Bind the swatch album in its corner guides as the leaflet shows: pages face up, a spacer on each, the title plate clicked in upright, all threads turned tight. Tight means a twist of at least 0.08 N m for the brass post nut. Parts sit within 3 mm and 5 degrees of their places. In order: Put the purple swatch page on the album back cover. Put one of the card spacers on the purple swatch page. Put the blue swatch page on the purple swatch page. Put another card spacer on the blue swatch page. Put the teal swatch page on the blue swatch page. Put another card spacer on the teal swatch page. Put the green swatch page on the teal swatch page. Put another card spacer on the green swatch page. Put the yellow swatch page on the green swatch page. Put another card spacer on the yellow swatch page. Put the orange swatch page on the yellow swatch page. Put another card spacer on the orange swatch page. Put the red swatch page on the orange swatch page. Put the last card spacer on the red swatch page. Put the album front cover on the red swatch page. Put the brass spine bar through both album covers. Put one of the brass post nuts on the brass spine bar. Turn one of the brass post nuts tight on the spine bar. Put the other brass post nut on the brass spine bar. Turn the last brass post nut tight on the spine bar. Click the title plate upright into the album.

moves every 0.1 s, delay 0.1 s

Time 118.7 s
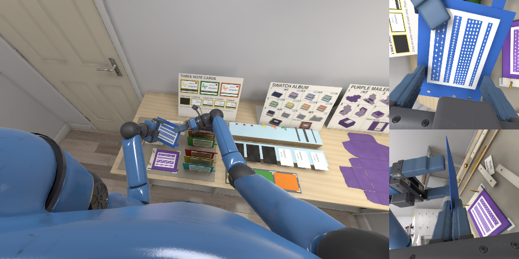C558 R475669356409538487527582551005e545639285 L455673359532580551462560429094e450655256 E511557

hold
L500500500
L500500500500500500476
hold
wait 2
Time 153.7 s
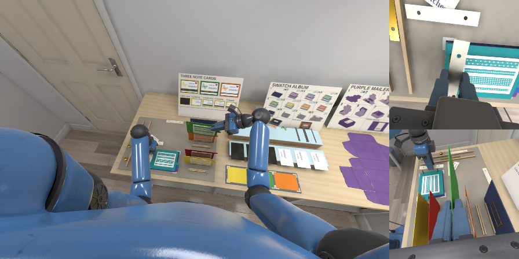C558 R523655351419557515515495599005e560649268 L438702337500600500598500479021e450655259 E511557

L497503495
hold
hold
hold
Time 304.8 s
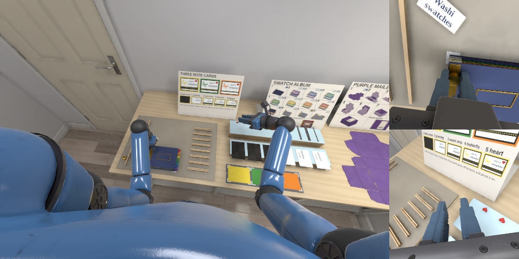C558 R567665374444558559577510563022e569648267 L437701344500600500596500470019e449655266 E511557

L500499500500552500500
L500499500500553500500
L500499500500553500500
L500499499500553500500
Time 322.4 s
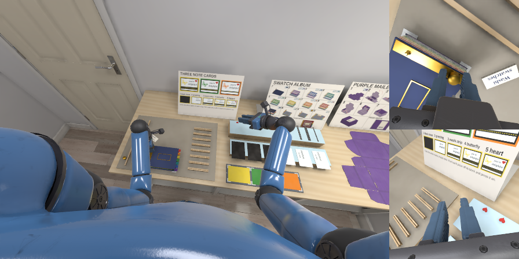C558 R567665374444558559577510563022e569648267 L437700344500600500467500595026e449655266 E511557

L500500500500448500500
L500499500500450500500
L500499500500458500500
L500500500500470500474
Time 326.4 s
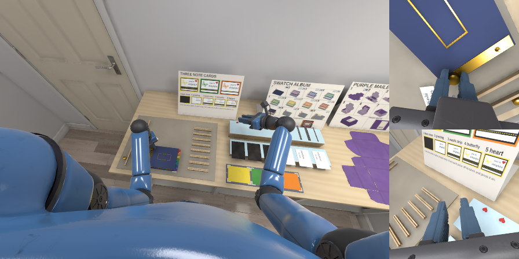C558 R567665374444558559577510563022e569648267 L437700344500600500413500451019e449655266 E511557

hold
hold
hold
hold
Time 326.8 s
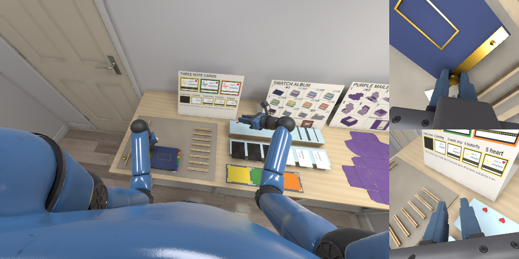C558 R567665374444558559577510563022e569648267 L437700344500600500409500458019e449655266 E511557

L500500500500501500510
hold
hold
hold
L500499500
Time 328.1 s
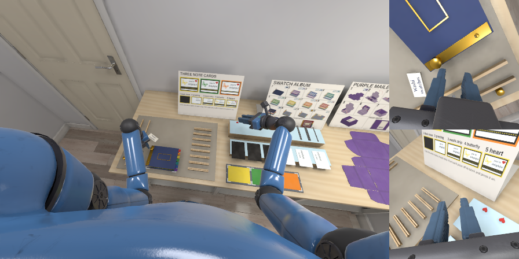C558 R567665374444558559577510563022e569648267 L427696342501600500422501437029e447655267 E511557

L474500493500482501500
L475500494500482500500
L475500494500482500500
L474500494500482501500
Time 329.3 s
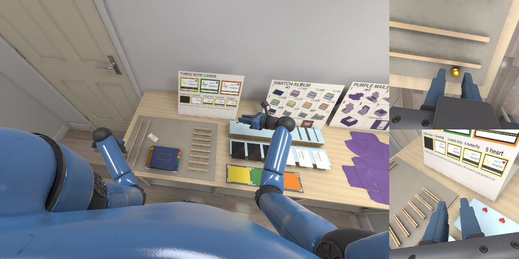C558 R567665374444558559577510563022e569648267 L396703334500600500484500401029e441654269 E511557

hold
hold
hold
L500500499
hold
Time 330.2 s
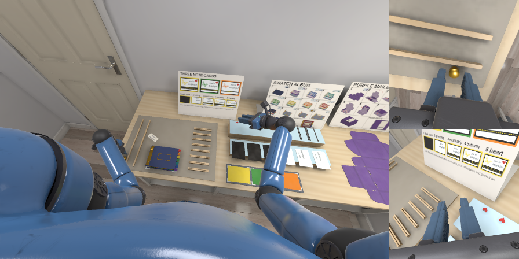C558 R567665374444558559577510563022e569648267 L395706334500600500486500401029e441654269 E511557

L500509499
L501508499500500500500
L500505500
hold
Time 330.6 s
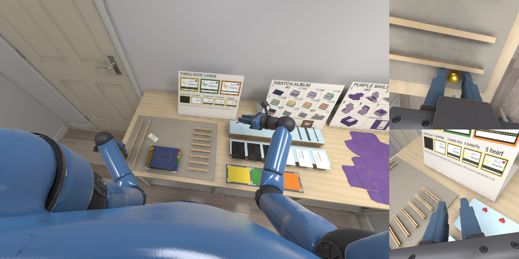C558 R567665374444558559577510563022e569648267 L395710334500600500486500401029e442654269 E511557

L500500500
L500500500500500500471
hold
L500500500
hold
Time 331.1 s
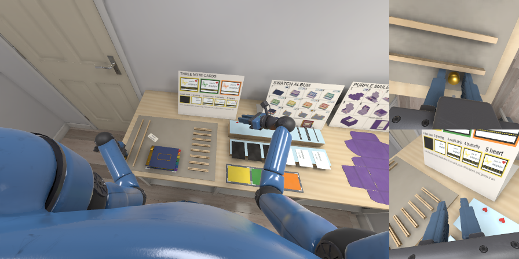C558 R567665374444558559577510563022e569648267 L395710334500600500486500401024e441654269 E511557

hold
hold
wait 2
L501496499
L502492499
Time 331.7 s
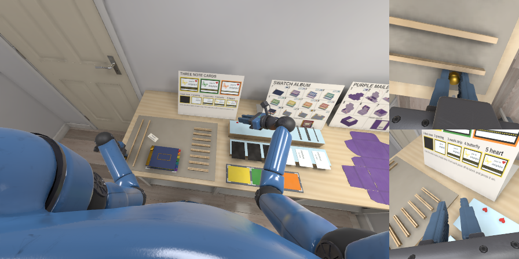C558 R567665374444558559577510563022e569648267 L395710334500600500486500401019e441654269 E511557

L506484499500498500500
L511476498500497500500
L517472496500495500500
L523474494499491499500
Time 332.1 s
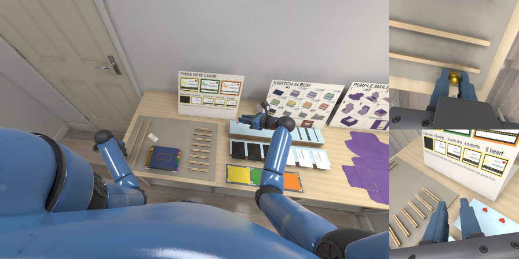C558 R567665374444558559577510563022e569648267 L398703333499600500488500401019e443654267 E511557

L529483493499488499500
L532492493500485499500
L534497492500483499500
L535499492500482500500
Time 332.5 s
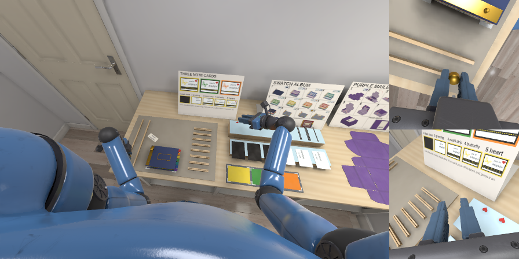C558 R567665374444558559577510563022e569648267 L410695330500600500506500400019e447655262 E511557

L535500492500482500500
L534500492500482499500
L532500493500483499500
L528500494500485499500
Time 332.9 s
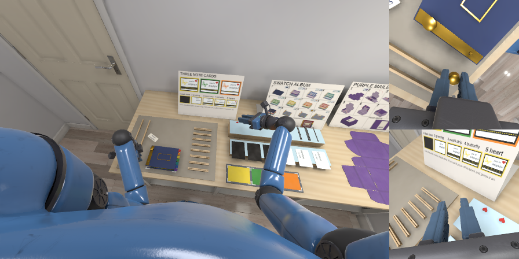C558 R567665374444558559577510563022e569648267 L425695326500600500534500406019e451655253 E511557

L519500495500490499500
L510500498500493500500
L504500499500486500500
L501500500500475500500
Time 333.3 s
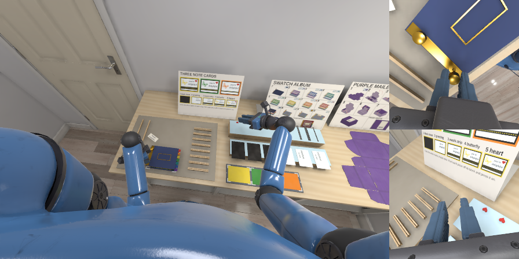C558 R567665374444558559577510563022e569648267 L434695324500600500550500413019e452655249 E511557

L500500500500464500500
L500500500500455500500
L500500500500450500500
L500499500500449500500
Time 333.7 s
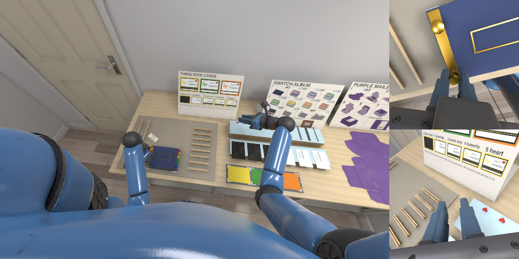C558 R567665374444558559577510563022e569648267 L435695324500600500587500450019e452655249 E511557

L499499500500450500500
L499500500501450500500
L500500500501450500500
L500500500500450500500
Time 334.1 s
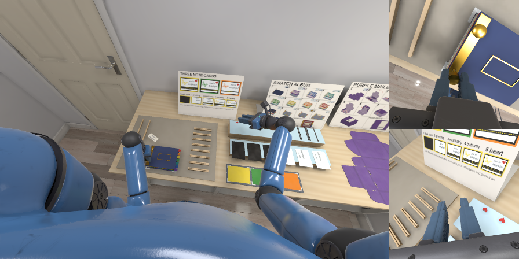C558 R567665374444558559577510563022e569648267 L434695324500600500594500535019e452655248 E511557

L500499500500449500500
L500499500500449500500
L500500499500450500500
L500500500500451500500
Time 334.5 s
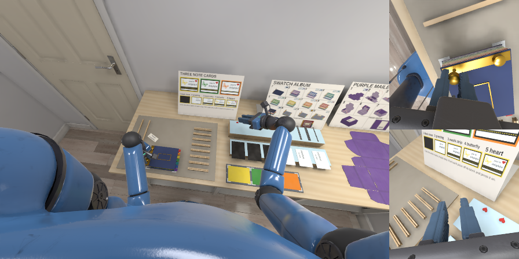C558 R567665374444558559577510563022e569648267 L434695324500600500542500591019e452655249 E511557

L500500500500459500500
L500500500501470500500
L500501499501484500500
L500503499500495500500
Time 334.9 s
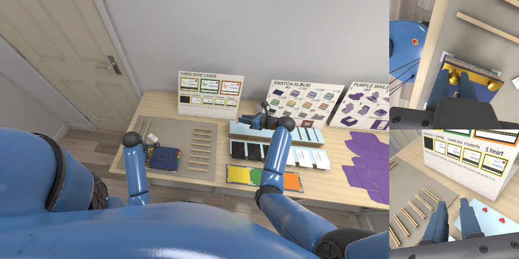C558 R567665374444558559577510563022e569648267 L435695324500600500491500600019e452655248 E511557

L500504500
L500505501
L500504500
hold
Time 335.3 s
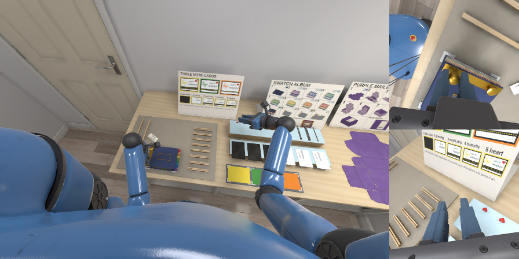C558 R567665374444558559577510563022e569648267 L435698324500600500486500599019e452655248 E511557

hold
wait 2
L500500500
L500502500
L500503500500500499500
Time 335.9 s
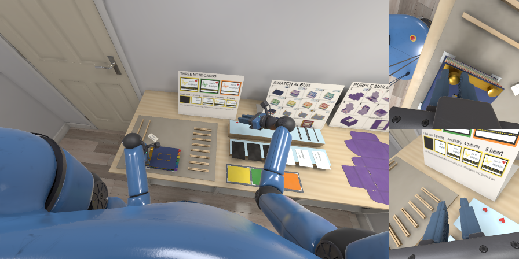C558 R567665374444558559577510563022e569648267 L435698324500600500486500599019e452655248 E511557

L500503500
L500503500
L500503500
L500502500500502500500
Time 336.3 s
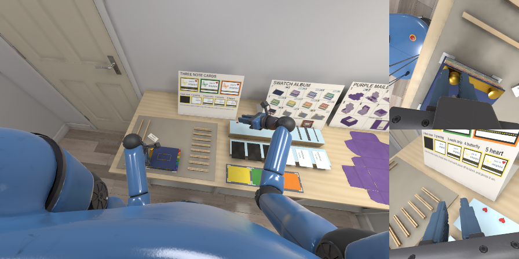C558 R567665374444558559577510563022e569648267 L434699324501600500486500599019e452655248 E511557

L500501500500511500500
L500501500500524500500
L500501500500537500500
L500501500500546500500
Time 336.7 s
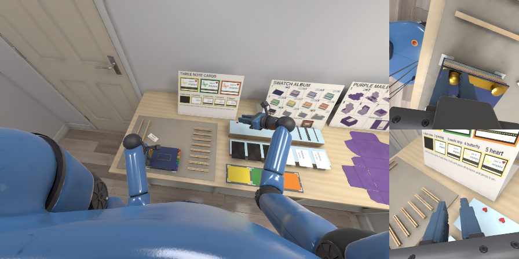C558 R567665374444558559577510563022e569648267 L434700325501600500505500600019e452655248 E511557

L500501500500550500500
L500501500500552500500
L500501500500552500500
L500501500500551500500
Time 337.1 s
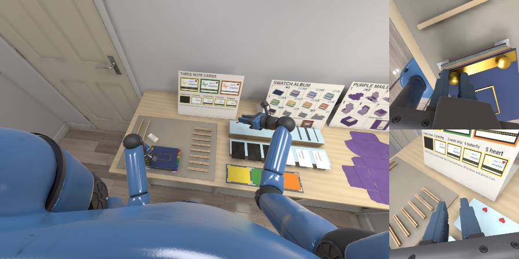C558 R567665374444558559577510563022e569648267 L434700325500600500571500570019e452655248 E511557

L500501500500551500500
L500501500500551500500
L500501500500551500500
L500501500500551500500
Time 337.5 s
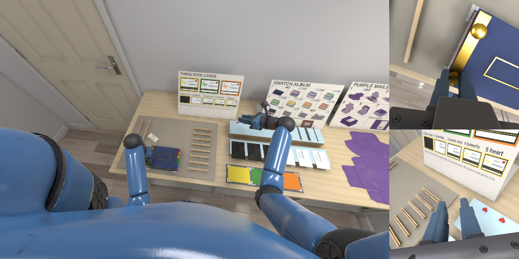C558 R567665374444558559577510563022e569648267 L434700325500600500600500500019e452655248 E511557

L500501500500552500500
L500501500500552500500
L500501500500551500500
L500501500500551500500
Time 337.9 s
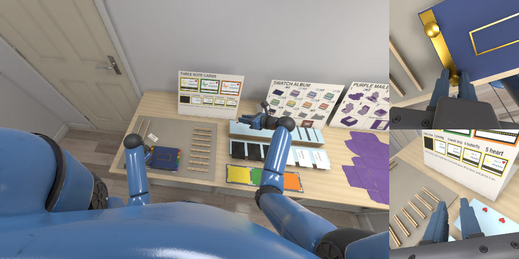C558 R567665374444558559577510563022e569648267 L434700325500600500571500429019e452655248 E511557

L500501500500551500500
L500501500500551500500
L500501500500551500500
L500501500500551500500
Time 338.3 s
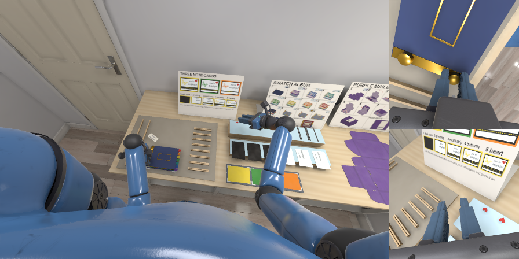C558 R567665374444558559577510563022e569648267 L434700325500600500501500400019e452655248 E511557

L500501500500552500500
L500500500500550500500
L500500500500541500500
L500500500500531500500
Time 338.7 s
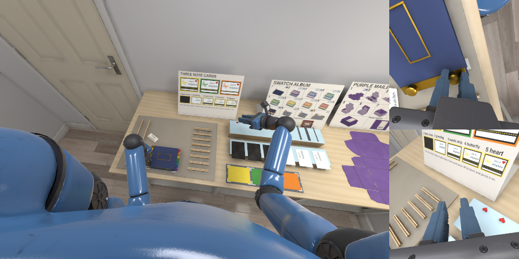C558 R567665374444558559577510563022e569648267 L435700324500600500430500428019e452655248 E511557

L500500500500517500500
hold
hold
L500500500500500500510
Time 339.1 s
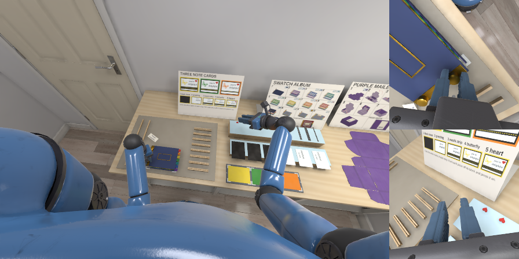C558 R567665374444558559577510563022e569648267 L435700324500600500413500451019e452655247 E511557

L500500500500500500508
hold
hold
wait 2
L500500500500498500500
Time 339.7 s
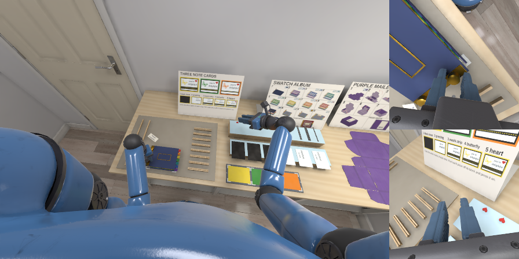C558 R567665374444558559577510563022e569648267 L435700324500600500413500451027e452655247 E511557

L500500500500488500500
L500500500500475500500
L500500500500462500500
L500500500500452500500
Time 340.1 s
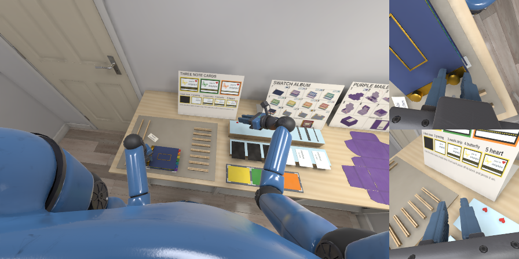C558 R567665374444558559577510563022e569648267 L435700324500600500436500423027e452655248 E511557

L500500499500448500500
L500500499500448500500
L500500500500448500500
L500500500500447500500
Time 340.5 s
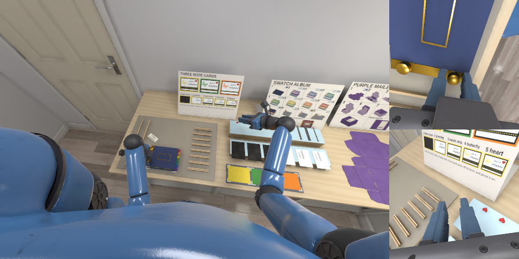C558 R567665374444558559577510563022e569648267 L435700324500600500500500400027e452655247 E511557

L500500500500447500500
L500500500500448500500
L500500500500448500500
L500499500500447500500
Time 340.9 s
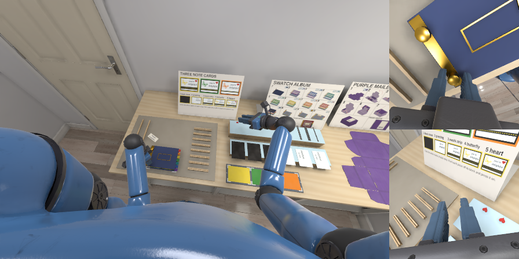C558 R567665374444558559577510563022e569648267 L435700324500600500573500432027e452655248 E511557

L500499500500447500500
L500500500500448500500
L500500499500448500500
L500500500500447500500
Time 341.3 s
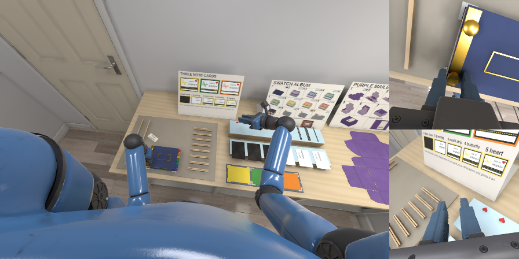C558 R567665374444558559577510563022e569648267 L435700324500600500599500516027e452655248 E511557

L500500500500447500500
L500500500500448500500
L500500500500448500500
L500500500501447500500
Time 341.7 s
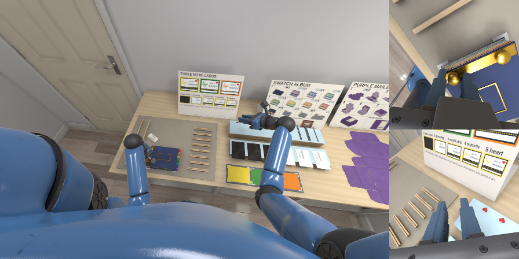C558 R567665374444558559577510563022e569648267 L435700324500600499565501576027e452655248 E511557

L500500500501447500500
L500500500500448500500
L500499500500448500500
L500499500500448500500
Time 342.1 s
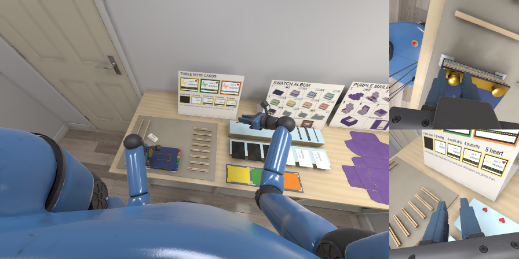C558 R567665374444558559577510563022e569648267 L435700324500600500479500598027e452655248 E511557

L500500499500447500500
L500500500500447500500
L500500500501448500500
L500500500501449500500
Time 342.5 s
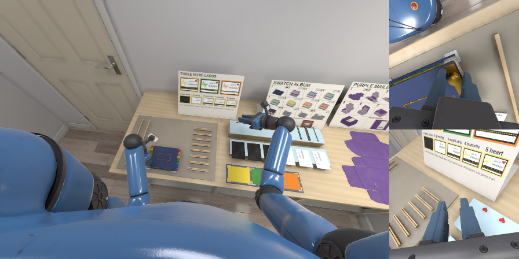C558 R567665374444558559577510563022e569648267 L435700324500600500420500561027e452655248 E511557

L500500500500457500500
L500500500500471500488
L500500500500496500500
L500500499500520500500
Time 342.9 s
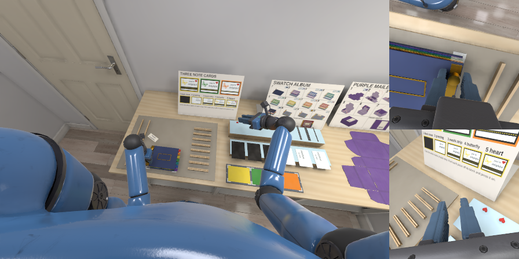C558 R567665374444558559577510563022e569648267 L435700324500600501401500515027e452655247 E511557

L500500499500537500500
L500500500500548500500
L501499500500552500500
L501499500500552500500
